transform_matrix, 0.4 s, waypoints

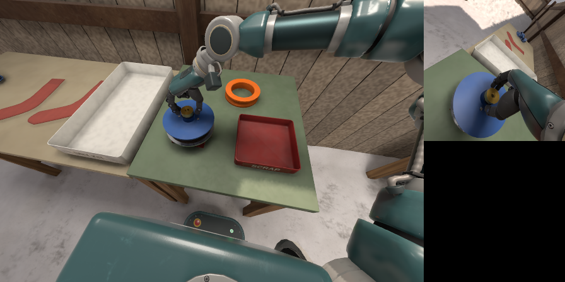R 411 151 962, 0 1 -100, -11 99 1, 45, tips 15 17 124, 23 77 125, 6 77 125, -10 41 66, -21 39 60. Base. Camera 121 12 1289, 51 11 -85, 20 -98 0
matrix: -0.994 -0.109 -0.002 0.411 -0.109 0.994 0.008 0.151 0.001 0.008 -1.000 0.962; gripper: 0.045; thumb: 0.015 0.017 0.124; index: 0.023 0.077 0.125; middle: 0.006 0.077 0.125; ring: -0.010 0.041 0.066; little: -0.021 0.039 0.060
base: 0.000 0.000 0.000

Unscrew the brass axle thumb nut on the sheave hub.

matrix: -0.846 0.533 0.006 0.409 0.533 0.846 0.009 0.154 0.000 0.011 -1.000 0.962; index: 0.024 0.077 0.125; middle: 0.006 0.078 0.125; ring: -0.010 0.040 0.066; little: -0.021 0.040 0.059
